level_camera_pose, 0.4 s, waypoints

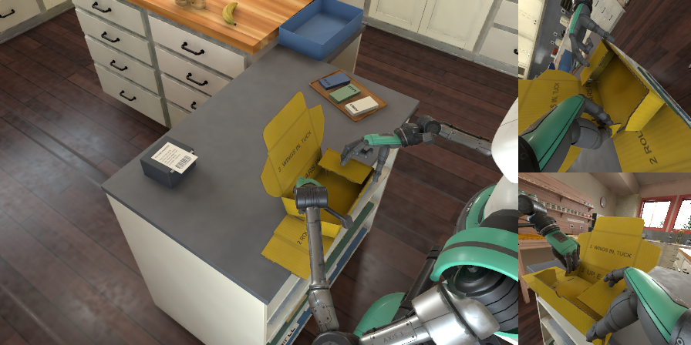R 286 935 812, -46 76 -45, -88 -37 29, 90, tips 15 -7 124, 23 100 125, 5 96 125, -10 40 66, -22 39 60. L 115 956 689, -30 95 12, -46 -3 -89, 0, tips 16 -41 124, 24 -52 125, 9 -53 124, -10 -40 59, -21 -40 53. Base. Camera 1871, 0 76 65, 100 0 0
R571734453454576455412463529090t500500500i500500500m500500500r500500500l500500500 L529739422470595512454497411000t500500500i500500500m500500500r500500500l500500500 B500500500

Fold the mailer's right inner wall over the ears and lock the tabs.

R572734453454576454411464529087t500502500m500499500l500500499 L531741422456588516462497408000t504467482i495517492m496514492r499499498l500499498
